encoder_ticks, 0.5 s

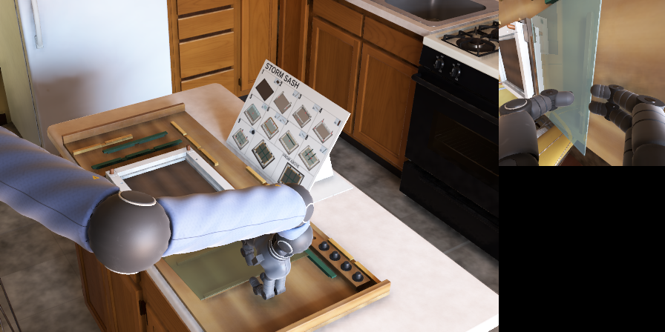R joints 98 76 -120 96 -52 32 -154, 652 -521 54, 2 58 -81, -4 -81 -58, 24, tips 0 -24 158, 15 23 161, -15 23 161. Torso joints 836. Base. Camera -61 -1521 1150, 48 69 -54, 82 -57 1
3160,2912,680,3140,1451,2409,297,24,0,-24,158,15,23,161,-15,23,161,836,0,0,2048

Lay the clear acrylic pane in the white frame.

3163,2917,686,3143,1447,2422,300,23,0,-23,157,15,23,160,-15,21,160,836,0,0,2048
